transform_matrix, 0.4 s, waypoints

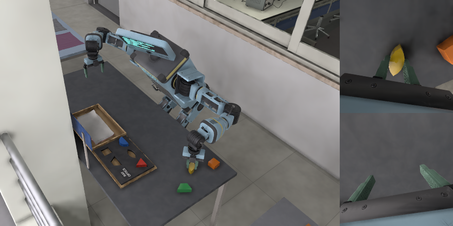R 410 -330 922, 0 1 -100, -100 0 0, 110. L 352 628 826, 0 1 -100, -66 75 1, 32. Base. Camera 1217 1393 2153, -51 -57 -64, -78 62 6
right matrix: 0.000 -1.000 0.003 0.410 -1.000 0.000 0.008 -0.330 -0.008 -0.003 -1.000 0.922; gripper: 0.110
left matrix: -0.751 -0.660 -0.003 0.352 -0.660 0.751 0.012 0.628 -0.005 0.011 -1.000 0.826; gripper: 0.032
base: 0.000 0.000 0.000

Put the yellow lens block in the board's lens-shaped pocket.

right matrix: 0.000 -1.000 0.013 0.410 -1.000 0.000 0.009 -0.330 -0.009 -0.013 -1.000 0.923
left matrix: -0.751 -0.660 -0.003 0.368 -0.660 0.751 0.012 0.615 -0.005 0.011 -1.000 0.886; gripper: 0.019
base: 0.001 0.000 0.000
